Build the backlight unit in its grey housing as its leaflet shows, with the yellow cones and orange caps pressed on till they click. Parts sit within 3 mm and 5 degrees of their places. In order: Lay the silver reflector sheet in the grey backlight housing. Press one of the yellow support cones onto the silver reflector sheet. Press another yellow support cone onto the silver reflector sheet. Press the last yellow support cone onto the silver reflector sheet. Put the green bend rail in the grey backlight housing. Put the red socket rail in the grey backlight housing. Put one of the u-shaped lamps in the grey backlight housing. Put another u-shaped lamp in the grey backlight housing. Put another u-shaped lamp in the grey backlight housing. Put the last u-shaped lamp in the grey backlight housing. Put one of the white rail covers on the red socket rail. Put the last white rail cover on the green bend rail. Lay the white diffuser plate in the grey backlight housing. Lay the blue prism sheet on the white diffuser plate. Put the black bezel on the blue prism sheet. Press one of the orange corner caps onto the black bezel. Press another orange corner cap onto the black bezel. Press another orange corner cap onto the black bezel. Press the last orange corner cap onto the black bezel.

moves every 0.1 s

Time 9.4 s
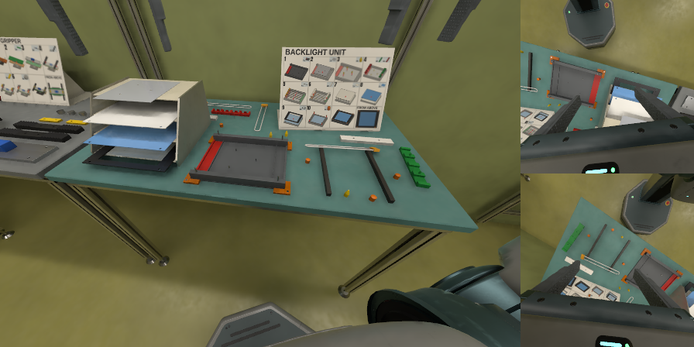C545 R573517353500600500404500473128e622480290 L441520346500600500404500473128e392492287 E485544

R499499498 L499499498
R499498498 L499498498
R499494498e499495502 L499495498e501497501
R499489499e499490502 L499490499e501491502
R499483499e499484502 L500484499e500485502
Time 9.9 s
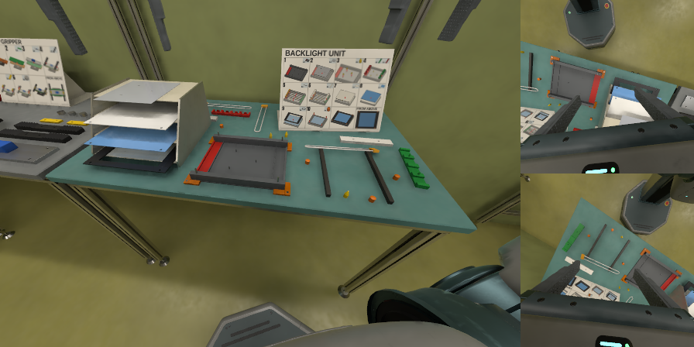C545 R573517353500600500404500473128e621481290 L440520346500600500404500473128e393492287 E485544

R499478499e499479502 L500478498e500480502
R500473498e498474502 L499473498e501476501
R500468498e497471502 L499468498e503472501
R499465498e496470502 L499465499e504470501
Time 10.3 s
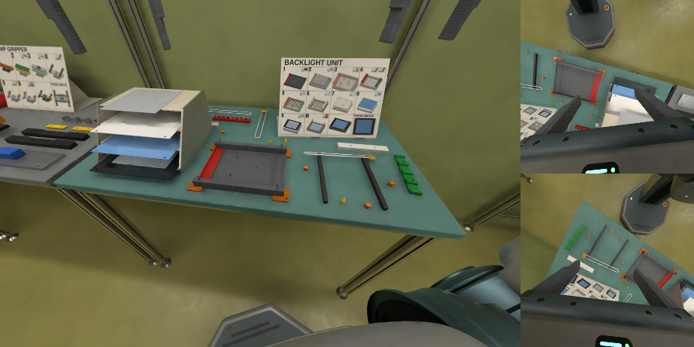C545 R573516353500600500404500473128e621481290 L440519345500600500404500473128e393493287 E485544

R499467498e497470502 L499467498e503471501
R499470499e497471502 L499470499e501473502
R499471499e498472502 L499472499e500474502
R499471499e498472502 L499472499e500474502
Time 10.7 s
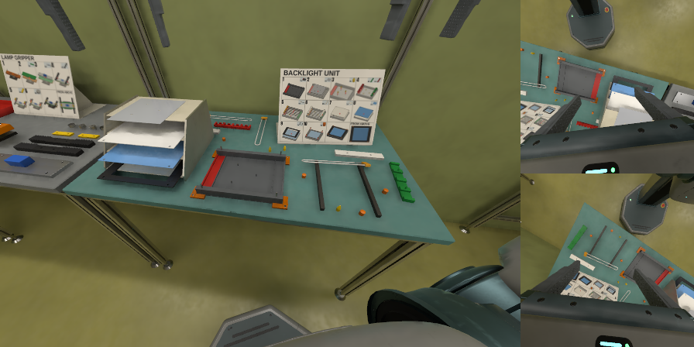C545 R573515353500600500404500473128e621480290 L440518346500600500404500473128e393492287 E485544

R499470498e498472502 L500471498e501473501
R499471498e499472502 L500472498e501473501
R499471498e499472502 L500471498e501473501
R499470498e498472502 L499471498e501473501
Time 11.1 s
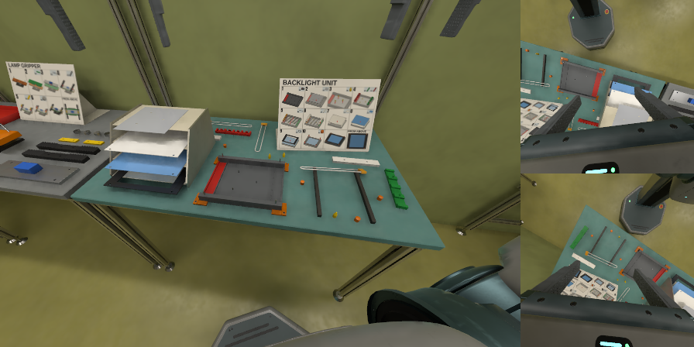C545 R573515353500600500404500473128e621480290 L441518345500600500404500473128e393492287 E485544

R499471499e498472502 L499471499e501474501
R499472499e498473502 L499473499e500474501
R499473498e499473502 L499474499e500475502
R499472498e499473502 L499473498e500474502
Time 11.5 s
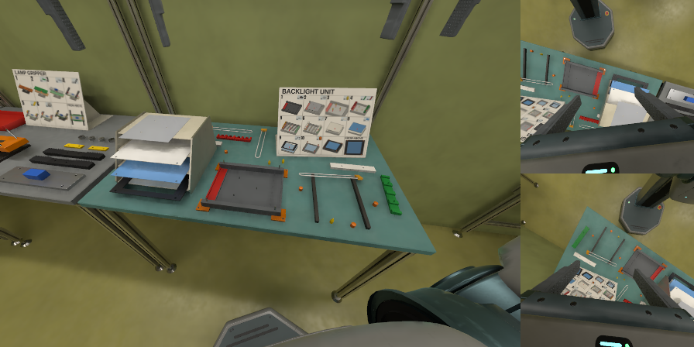C545 R573515353500600500404500473128e621480289 L441518346500600500404500473128e393492287 E485544

R499471498e499472502 L499471498e500474502
R499470498e498471502 L499470498e501472501
R499471498e498472502 L499471498e501473501
R499473498e499473502 L499473498e500474501
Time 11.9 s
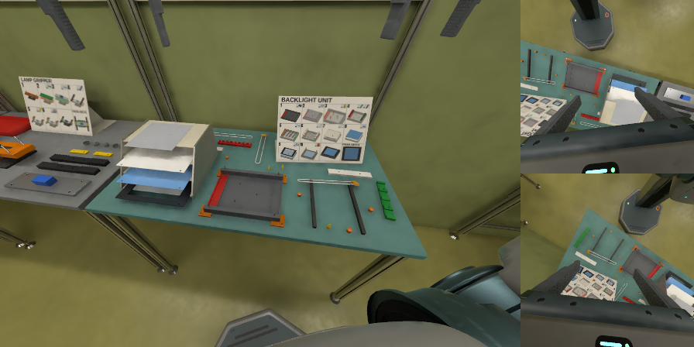C545 R573515353500600500404500473128e621480289 L441518345500600500404500473128e393492287 E485544

R499472499e499473502 L499473498e500474502
R499472499e499472503 L499472498e500474502
R499470499e498471502 L499471499e501473502
R499471498e499472502 L499471498e501473502
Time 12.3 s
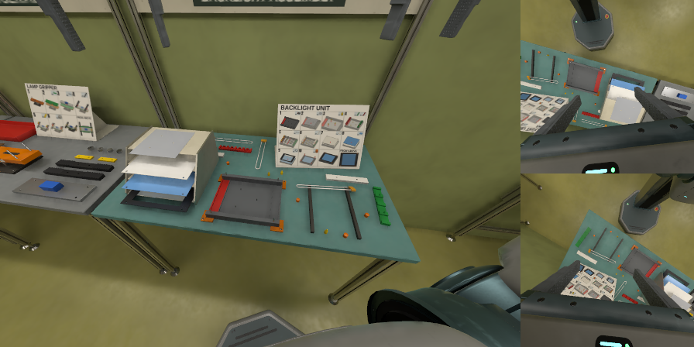C545 R573515353500600500404500473128e621480289 L441518345500600500404500473128e393492287 E485544

R499470498e498472502 L499471498e501473501
R499472498e499473502 L499472498e501474501
R499475498e500474502 L499475498e499475501
R499480498e501477502 L499481498e497478502
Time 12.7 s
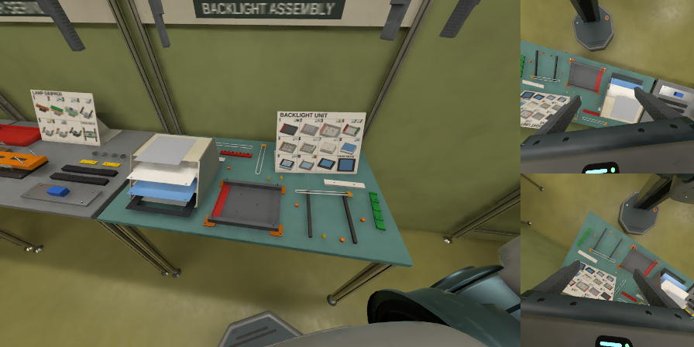C545 R573516353500600500404500473128e621480289 L441519345500600500404500473128e393492287 E485544

R499486498e501483502 L499487498e498485502
hold
hold
hold
hold
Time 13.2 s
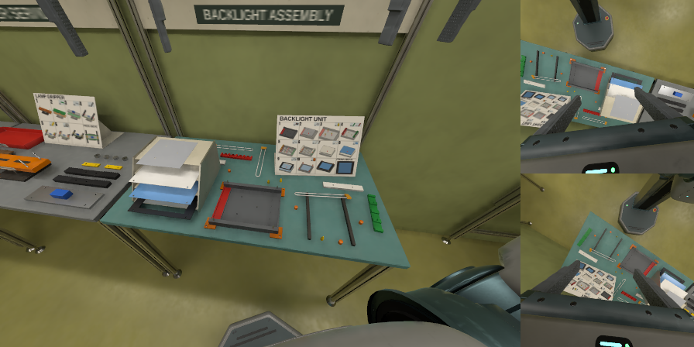C545 R573517353500600500404500473128e622480289 L441520345500600500404500473128e392492287 E485544

E509505
L499498498 E532520
E560538
E579549
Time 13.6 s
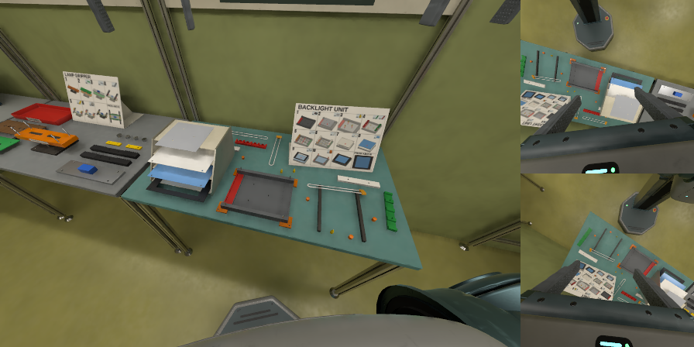C550 R589515342500600500401500487128e628478273 L457518353500600500401500486128e401490302 E493549

E576547
E552532
hold
hold
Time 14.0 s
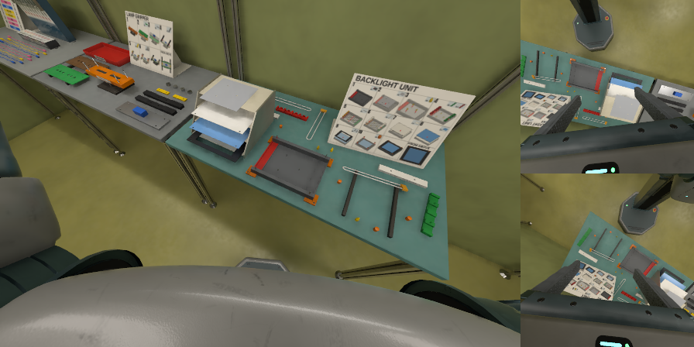C558 R611513322500600500400500509128e634476245 L485516362500600500400500508128e419488324 E505557

hold
hold
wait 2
B499501499
B496506495
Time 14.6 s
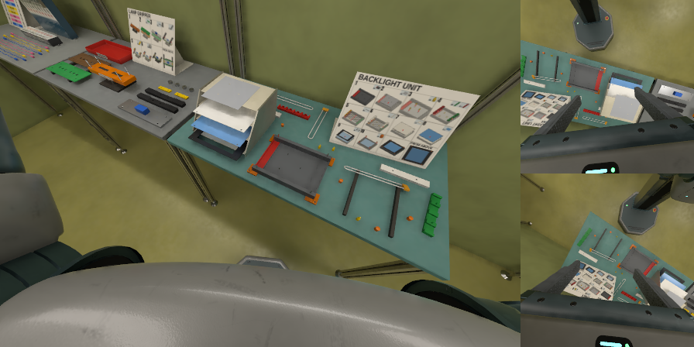C558 R611513321500600500400500509128e634476245 L485516362500600500400500509128e419488324 E506557

B490514486
B483525476
R495496495 B477535468
B471543461
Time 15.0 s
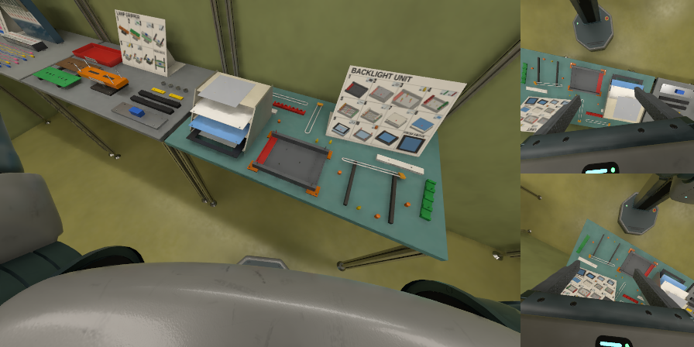C558 R611513321499600500400499509128e635476247 L485516361499600500400500509128e418488324 E506557

B467550454
B464555449
B463558446
B463558445
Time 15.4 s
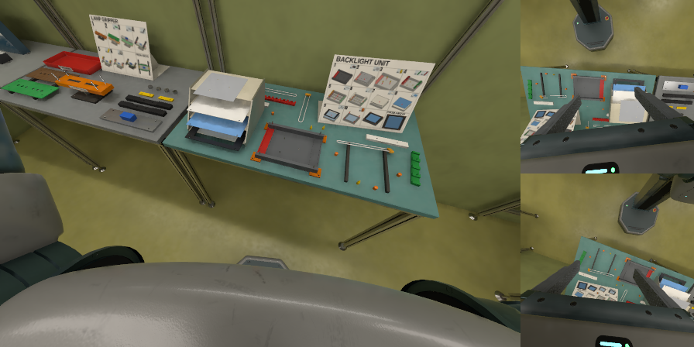C558 R611513321500600500400500509128e637476250 L485516362500600500400500509128e420488325 E506557

B463558446
B465555449
B468550454
B472542460
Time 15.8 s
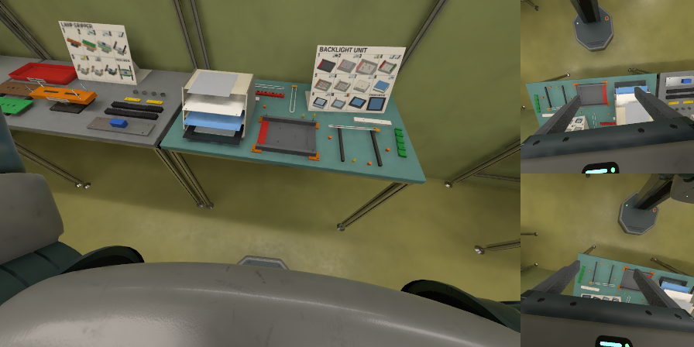C558 R612513321500600500400500509128e635476246 L485516362500600500400500509128e420488326 E506557

B477534468
B483525476
B490515486
hold
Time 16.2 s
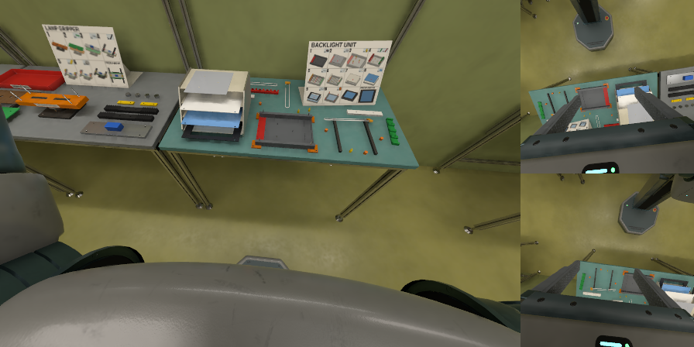C558 R612513322500600500400500509128e635476246 L485516362500600500400500509128e421488326 E506557

hold
hold
hold
hold
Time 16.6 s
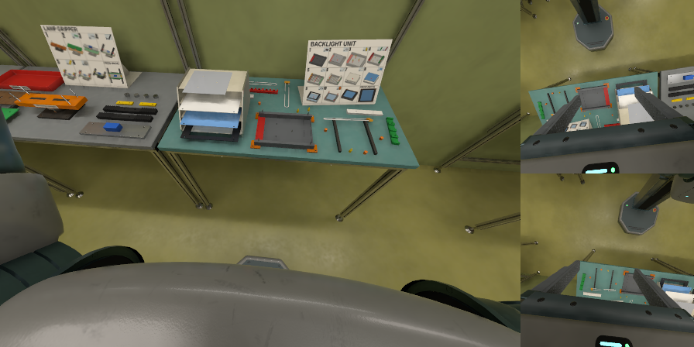C558 R612513321500600500400500509128e634476244 L485516362500600500400500509128e419488324 E506557

hold
hold
hold
hold
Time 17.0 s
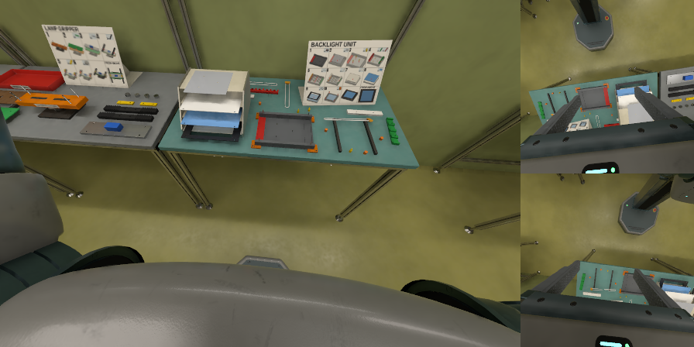C558 R612513321500600500400500509128e635476245 L485516362500600500400500509128e420488325 E506557

hold
hold
hold
hold
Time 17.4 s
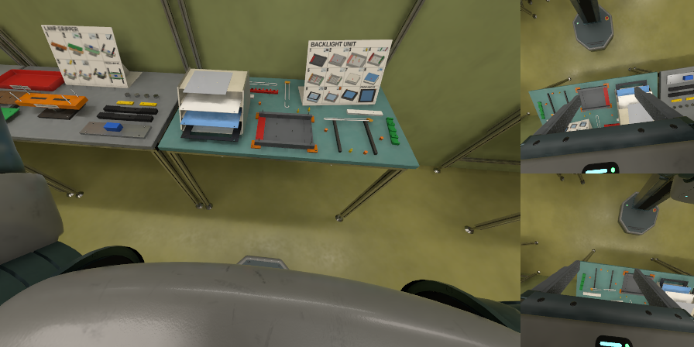C558 R612513321500600500400500509128e634476245 L485516362500600500400500509128e420488325 E506557

hold
L500501500
L502503501500499498500
L504506502500498497500
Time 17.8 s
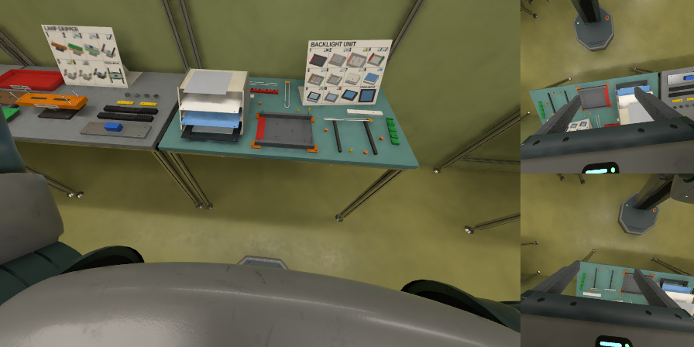C558 R612513321500600500400500509128e634476245 L486516362501600500400501509128e420488325 E506557

L506510504499496495500
L509513505499495493500
L512517507499493491500
L516519509498492489500e490515507
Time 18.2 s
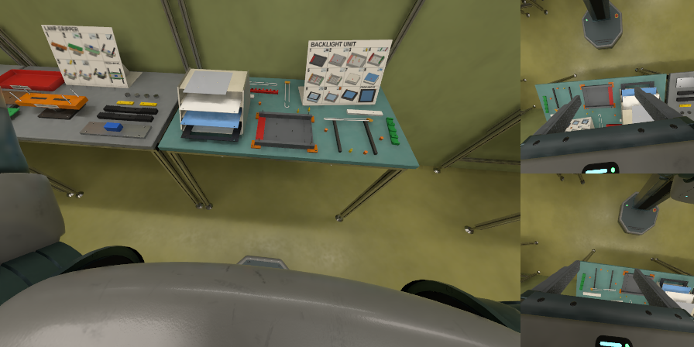C558 R612513321500600500400500509128e634476245 L489521364508600499400508502128e418491327 E506557

L518522510498490487500
L521524511497489485500
L523526511496487484500
L526526511494486482500e485526512
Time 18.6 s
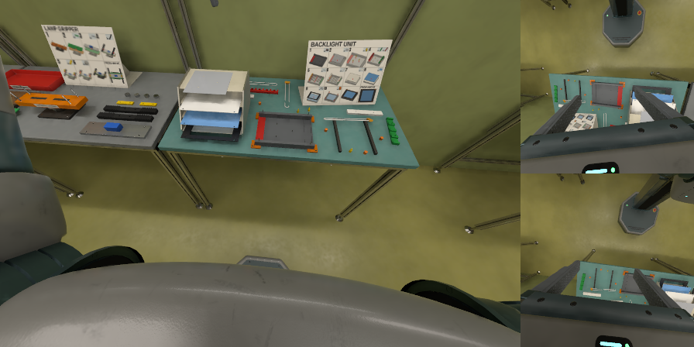C558 R612513321500600500400500509128e634476245 L497529368524597498403524489128e414497330 E506557

L528527511493484481500e484528511
L529527511491483479500e482530511
L529526511490481478500e480532510
L529525511488480477500
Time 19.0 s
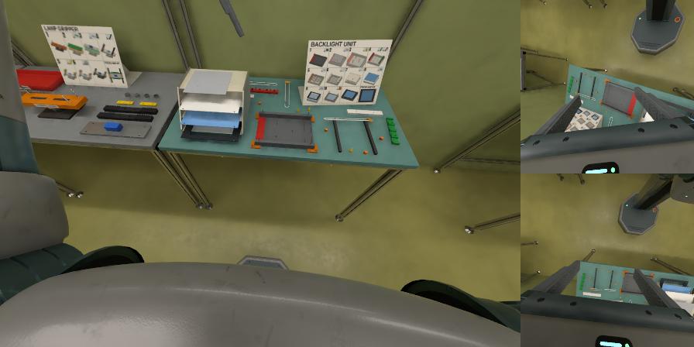C558 R612513321500600500400500509128e634476245 L507538372546589495415542468128e408506333 E506557

L529523511486478476500
L528521512484477475500
L526518512481476474500e476541506
L523516514479475473500
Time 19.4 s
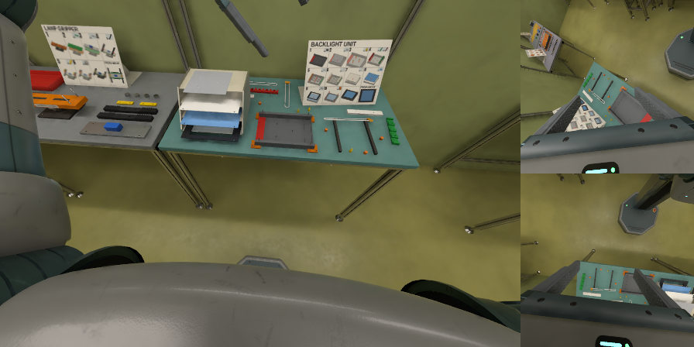C558 R612513321500600500400500509128e634476245 L515545376567574496437553444128e401518335 E506557

L519514515477474473500
L515513516475473472500
L510511518474473472500
L504510519472473471500
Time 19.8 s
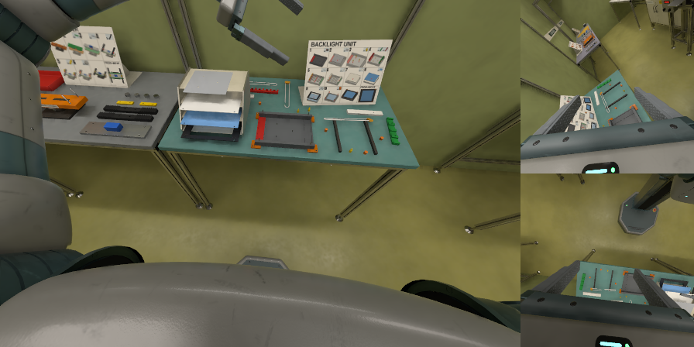C558 R612513321500600500400500509128e634476244 L522550382588547503479545413128e392531335 E506557

L497509521471473471500
L491509523469473471500
L484510525469474471500
L477512526469474470500
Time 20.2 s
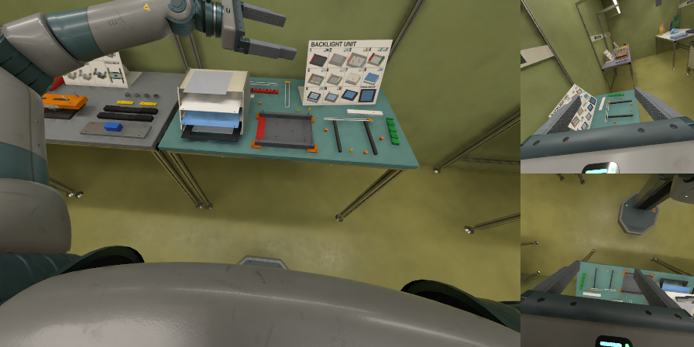C558 R612513321500600500400500509128e635476244 L519553390596520520518513402128e383544332 E506557

L471514526469474470500
L464516526469475470500
L458518525469475470500
L453522524470476470500e476538479
